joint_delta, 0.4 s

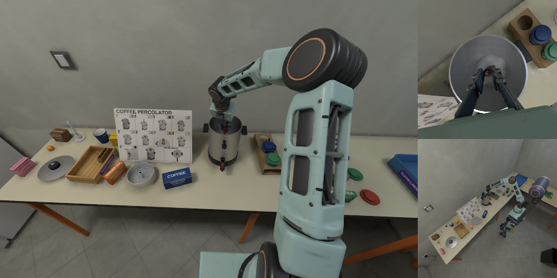R joints 12 41 36 94 -53 44 -109, 640 84 222, 34 -13 -93, -35 -94 0, 21. Torso joints 412. Base. Camera 1 138 771, 71 3 -71, 4 -100 0

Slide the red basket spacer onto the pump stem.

R478531466512462460542479 B500500500
